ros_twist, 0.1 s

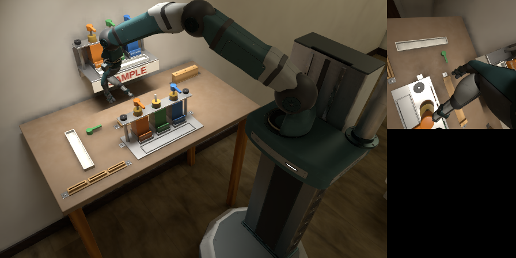R 350 -554 1017, -24 46 -86, 40 -76 -52, 96, tips 15 -13 123, 21 106 124, 4 106 125. Base. Camera 709 362 1720, -46 -58 -67, -79 61 2

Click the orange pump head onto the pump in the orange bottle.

twist: {linear: {x: 0.000, y: -0.001, z: -0.110}, angular: {x: 0.13, y: 0.03, z: -0.05}}
gripper: {position: 0.096}
thumb: {thumb_x: 0.000, thumb_y: 0.000, thumb_z: 0.000}
index: {index_x: 0.000, index_y: 0.000, index_z: 0.000}
middle: {middle_x: 0.000, middle_y: 0.000, middle_z: 0.000}
cmd_vel: {linear: {x: 0.000, y: 0.000}, angular: {z: 0.00}}
